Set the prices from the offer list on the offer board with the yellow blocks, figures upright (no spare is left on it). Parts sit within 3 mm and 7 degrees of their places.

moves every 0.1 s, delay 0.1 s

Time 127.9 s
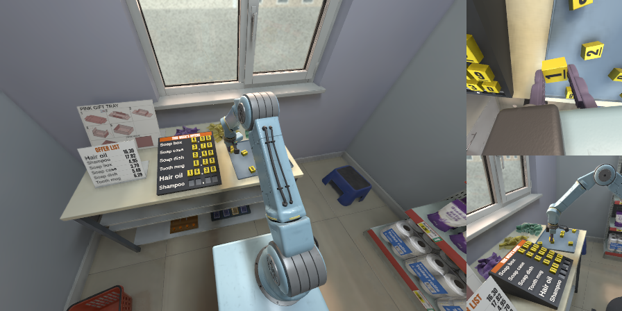C547 R491659411497599510585498552032e514555348

R482498483501519503500
R482497483501519503500
R482498483501520503500
R481498483501519503500
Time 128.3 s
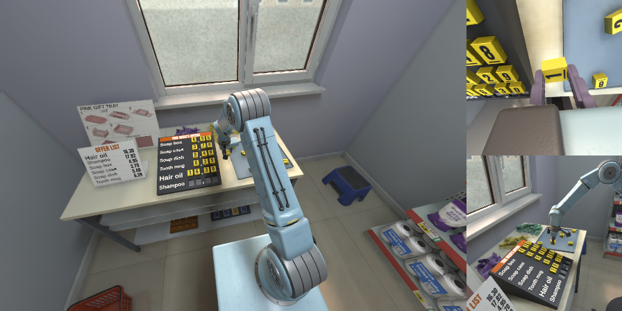C547 R483659404496599512597501525032e506552341

R482498483500519503500
R483498483500519503500
R482498483501519503500
R482497483501519503500
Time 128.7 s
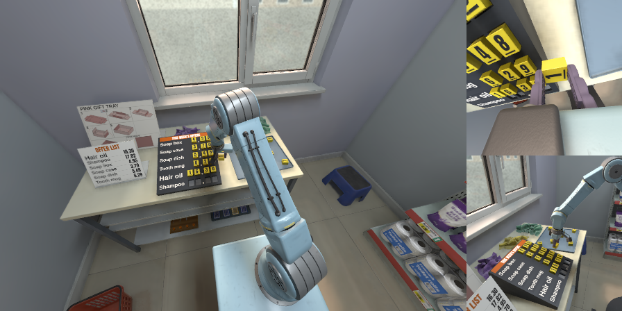C547 R476658396496599514600505496032e498549335

R482498482501519503500
R482498483501519503500
R481498483500519504500
R481498483500519504500
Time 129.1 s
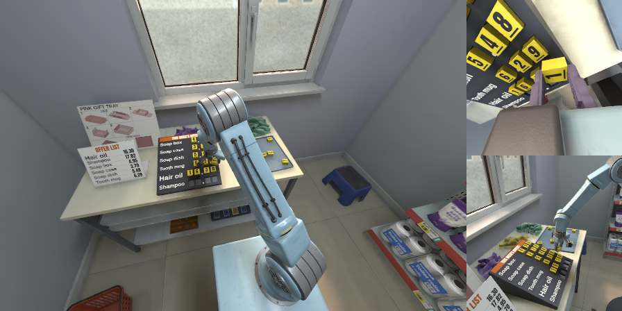C547 R468657389496598517594510468032e490548327

R482498483501519504500
R482498483501519504500
R482498483501519504500
R482499483501519504500
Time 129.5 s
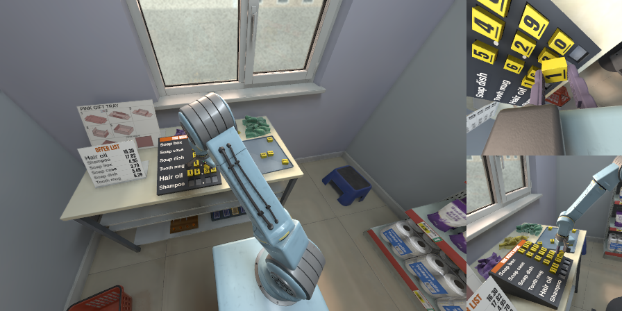C547 R460656381495598519580515442032e483547319

R481500483501519504500
R482501483500519505500
R482502484500519505500
R482504484501519505500
